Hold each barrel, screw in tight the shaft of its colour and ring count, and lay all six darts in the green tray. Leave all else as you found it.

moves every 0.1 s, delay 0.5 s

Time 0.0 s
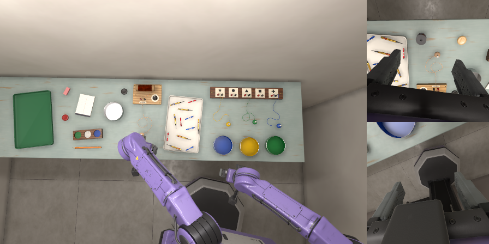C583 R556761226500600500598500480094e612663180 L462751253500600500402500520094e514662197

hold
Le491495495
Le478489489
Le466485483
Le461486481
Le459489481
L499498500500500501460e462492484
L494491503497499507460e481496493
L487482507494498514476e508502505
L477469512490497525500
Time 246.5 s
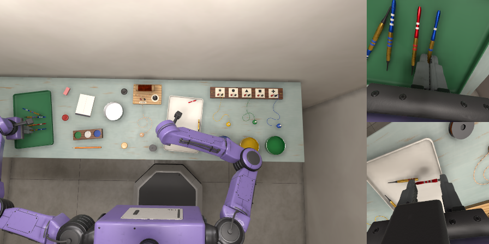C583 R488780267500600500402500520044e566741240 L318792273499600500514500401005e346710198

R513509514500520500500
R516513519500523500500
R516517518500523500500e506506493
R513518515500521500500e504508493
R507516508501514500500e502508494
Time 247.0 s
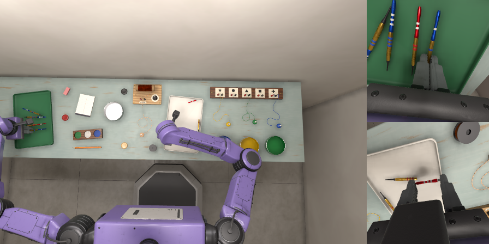C583 R489781268500600500401500516044e566741240 L318792273499600500514500401005e346710198

R503513503501507500500e501506496
R501509500
R500506500
R500503500
hold
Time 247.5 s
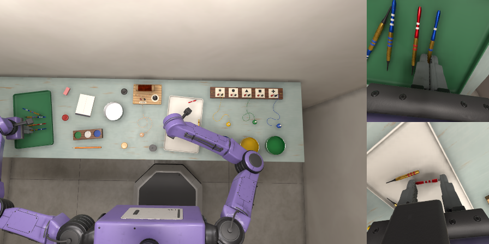C583 R495787275500600500413500549044e569743238 L318791273499600500514500401005e346710198

hold
R500500500500500500510
R500500500500500500509
hold
hold
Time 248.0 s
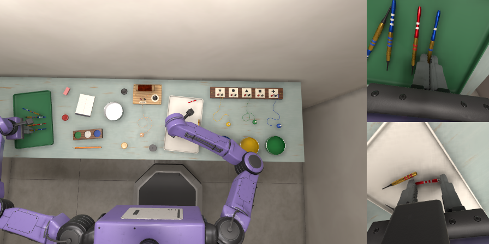C583 R496791276500600500416500554044e569745236 L318792273499600500514500401005e346710198

R500499500
R500492500500498500500
R500485500500494500500
R500479500500481500500e500493504
R500478500499467500500e498495504
R499481499499455500500e497498503
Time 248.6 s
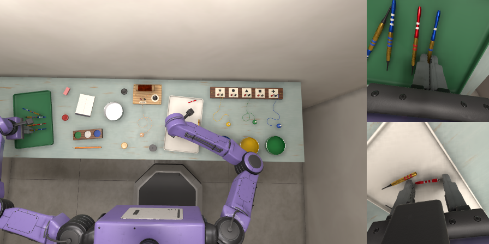C583 R496791276500600500416500554053e569745236 L318792273499600500514500401005e346710198

R499484500500449500500e496501502
R499489500500447500500e495505500
R499492500500446500475e494507498
R500497500500446500500e496504499
R500500500500448500500
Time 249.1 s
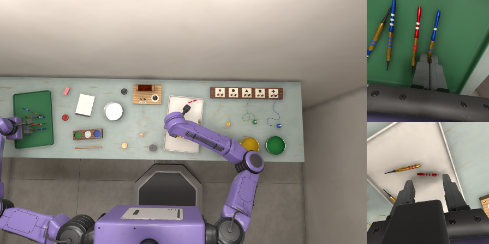C583 R496783276500600500404500527053e569742238 L318792273499600500514500401005e346710198

R500503500500456500500
R500504500500467500500
R500503500500481500500
hold
hold
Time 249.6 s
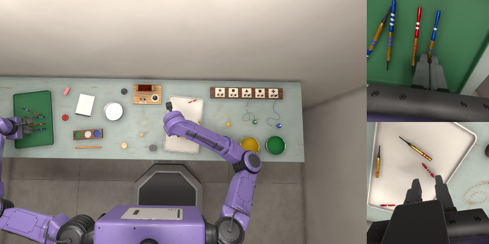C583 R495779276500600500418500443028e567744238 L318792273499600500514500401005e346710198

hold
R500504500500501500486
R499508499
R499516498
R499521498e496514491
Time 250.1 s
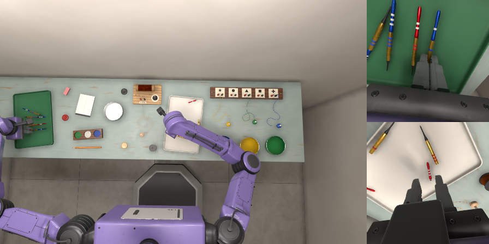C583 R495780276500600500446500416028e567746237 L318792273499600500514500401005e346710198

R500522498e496515490
R500519499e496513492
R500514499
R500508500
hold
hold
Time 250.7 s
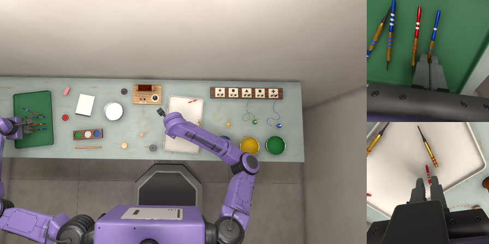C583 R495786276500600500446500416014e566749235 L318792273499600500514500401005e346710198

R500500500
hold
hold
R500500500500500500486 L501500500500500500510
L501500500500500500507
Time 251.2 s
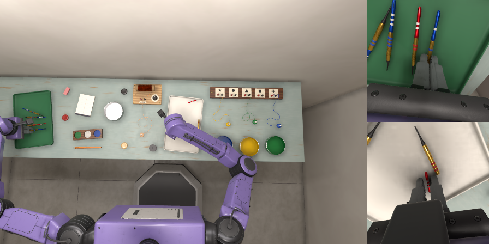C583 R495792276500600500446500416014e565753233 L318792273499600500514500401005e346710198

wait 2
R500495500 L501495500
R501488500 L502487500
R504474501e505486509 L511477499500497500500
R510459502 L524468498500492500500
R517447504e520458517 L541465498500484500500
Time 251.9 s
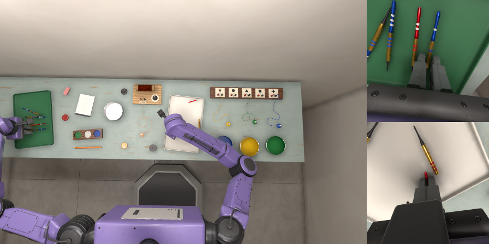C583 R495792276500600500446500416005e565753233 L318792273499600500514500401012e346710198

R525443505 L554469497500474499500
R532443506 L561477497500469499515
R536445508 L565482497500468499500
R538447509 L566486496500470499500
R540449509 L567489496500472499500
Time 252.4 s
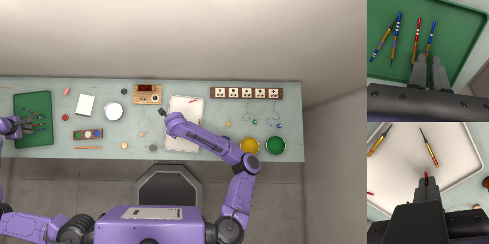C583 R497780276500600501446500416005e567748236 L324782273499600500520501402012e345710194

R542450509 L567491496500474499500
R544451510e523456488 L568492496500475499500
R540457509e521461486 L568494496500476499500
R532466507e514471489 L568495496500477499500
R521478505e507486494 L568496496500477499500
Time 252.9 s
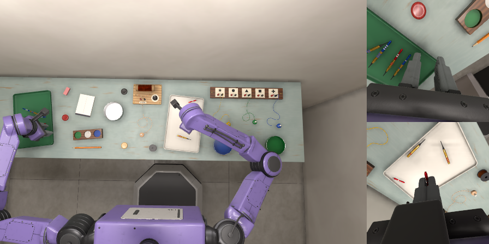C583 R512754280500600501446500416005e580726239 L353772272499600500563501422027e344709188

Re503493498 L568497496499478499500e509496535
R503497501 L568498497499478499500e512498540
L568498497500479499500
L568498497501478499500
L568499496501479499500
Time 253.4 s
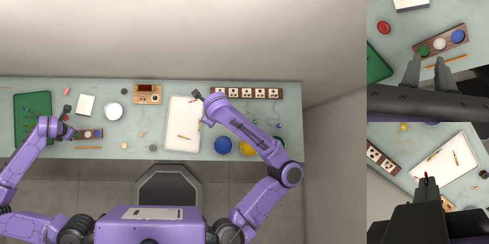C583 R530735284500600500446500416005e590709234 L385769270499600501588501453027e345707195

L568500496500478499500
L568501496500478499500
L568502496500478499500
L568503496500478499500e544509544
L568503496500477499500e548511541
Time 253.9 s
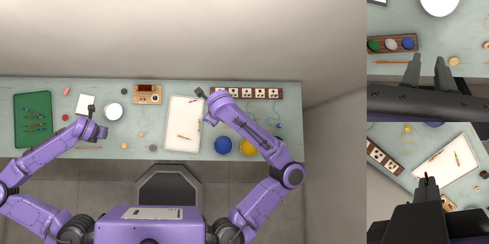C583 R531733284500600500446500416005e591707233 L416768269499600501599501487027e351705214

L568504496500476499500e554513537
L568505496500475499500e556515532
L568507497501474499500
L568508497501472499500
L568510496501469499500
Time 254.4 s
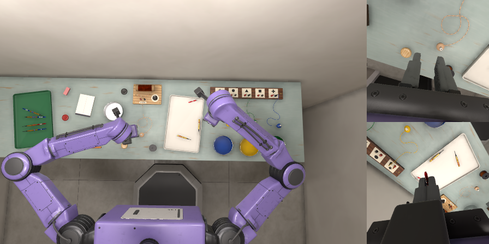C583 R531733284500600500446500416005e591707233 L448769268499600500597501523027e368706236

L566513496500465499500
L563517496500461499500
L552519497501462499500
L537519498501469499500
L520515499501479499500
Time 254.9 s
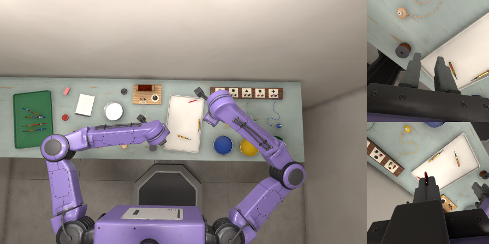C583 R531733284500600500446500416005e591707233 L480771266499600500579501562027e395712251

L509509500
L502503500
R500500500
hold
L500501500500500500487
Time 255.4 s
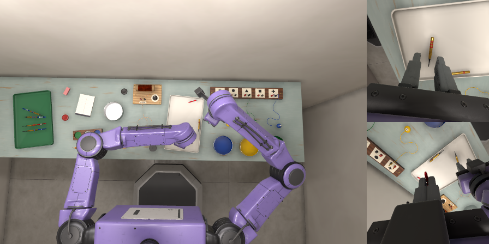C583 R531733284500600500446500416005e591707233 L504779265499600500534500594027e420721253

L501504501
L501508501500500499500
L501515502500501499500
L500521502
L500523502
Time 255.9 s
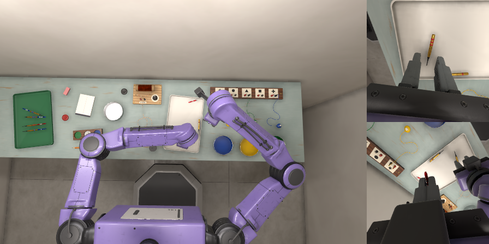C583 R531733284500600500446500416005e591707233 L505780265499600501529500596025e422723253

L501520501
L500513501
L500508500
hold
hold
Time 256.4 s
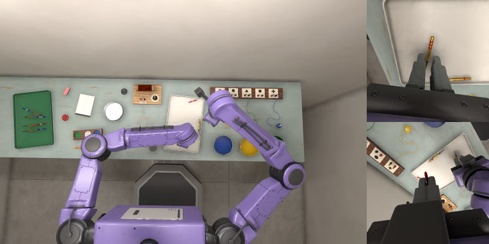C583 R531733284500600500446500416005e591707233 L505787266500600500529500596014e422726252

hold
L500500500499500500485
hold
hold
hold
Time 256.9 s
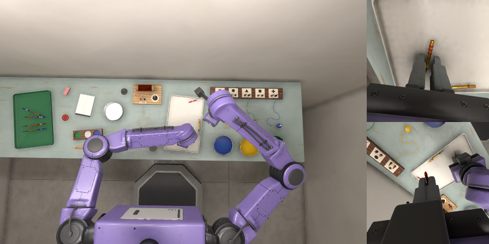C583 R531733284500600500446500416005e591707233 L506792266500600500529499596014e423729251

L500499500
L499492500
L498483500501502500500
L495473503503510499500
L492468505504520498500
L489469507507533497500
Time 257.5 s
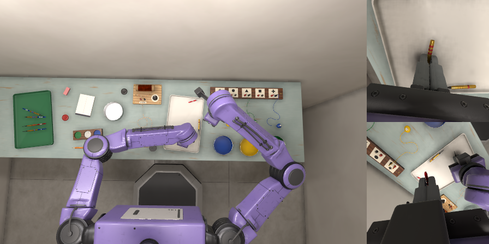C583 R531733284500600500446500416005e591707233 L506792266500600500529500596005e423729251

L487475509510542497500
L484480510512547498500
L482481511514548499500
L481482512515548501500
L480483513516548503500
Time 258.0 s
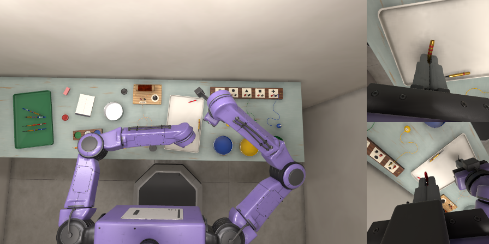C583 R531733284500600500446500416005e591707233 L503782268502600504545496589005e420724253

L479484514517547504500
L477485513518547506500
L477486513519546507500
R499500500 L477487513520545509500
R493504497496499499500 L478487514521544510500
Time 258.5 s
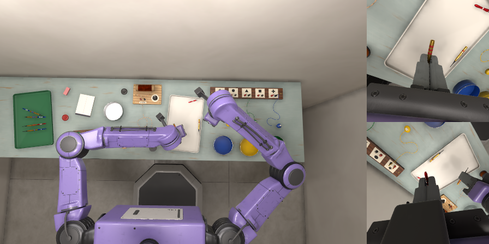C583 R531733284500600500446500416005e591707233 L495772273513597520594481530005e406714254

R484509495492497498500 L479488513522544511500
R472515492489496498500e482492517 L480489512523543512500e470489484
R463520490488496499500 L482490511525542514500
R458522490489496499500 L484490511526540515500
R456522490490497499500 L487491509527539517500
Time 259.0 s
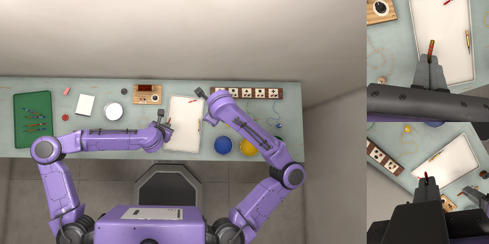C583 R531733284500600500446500416005e591707233 L485765279523591535588496452005e391704250

R456523491491497500500 L490492507527538518500
R456522492491497500500 L493492505526535518500
R455521495492497500500e462514518 L497493503521528515500
R456520498494498500500 L501494501515519511500
R462516501496499500500 L502497500508510506500
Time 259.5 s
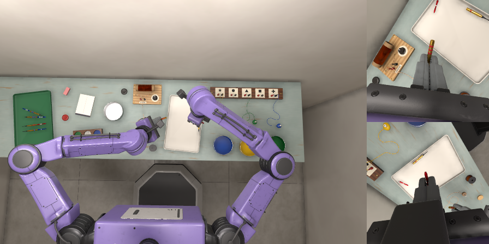C583 R516741280504598482451486414004e582705240 L476760284534580550534539414005e378698243

R472511502
R485505502 L501499499501501500500
R494502501501500501500 L500499499
hold
L500500500
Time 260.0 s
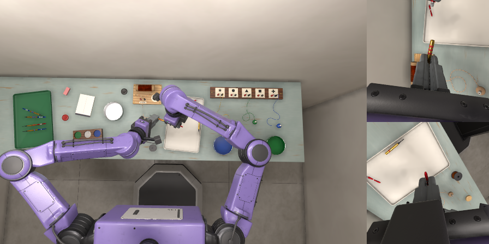C583 R495751277506595469454475415004e564709249 L474757286541570558482569430005e373692238

hold
R499501501
R496501502
R494502502
R495501502
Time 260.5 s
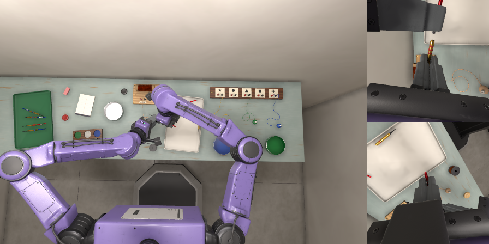C583 R489754278506595469454475415005e557711251 L474757286542569559480570431005e373692238

R497501502
R498500501500500501500
R497500501
R497500501
R498500501496500502500
R498500500490502505500
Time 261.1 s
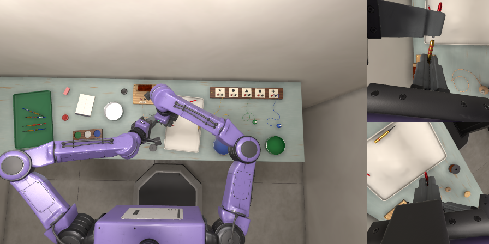C583 R488754279506595469454475415004e556711252 L474757286541569559481570431005e373692238

R499500500484503508500
R499500500481504510500
R499500500480504510500
R499499500480504510500
R499499500481504510500
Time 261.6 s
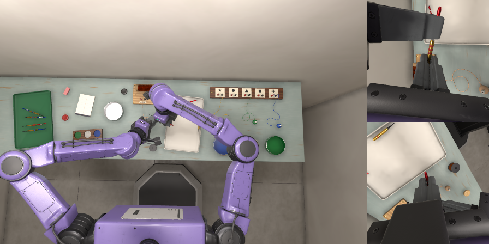C583 R487754279505594467455473415005e554711252 L474757286541569559481570431005e373692238

R499500500481504510500
R500500499485503508500
R502499499491502504500
R503499498
hold
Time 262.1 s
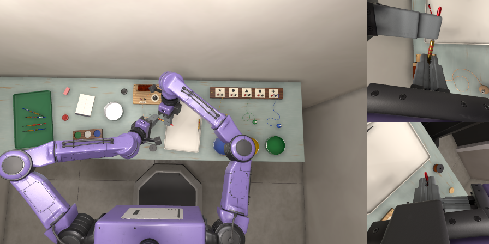C583 R487754279490580441456443431005e552713253 L474757286541570559481570431005e374692238

hold
hold
hold
R501500500500500500510
R501500500
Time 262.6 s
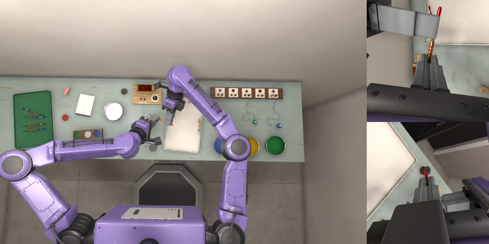C583 R487754279479564426460426446005e549714253 L474757286541569559481570431005e374692238

hold
hold
R499500500502503502500e509501498
R498500501505509507500
R498501501510518513500
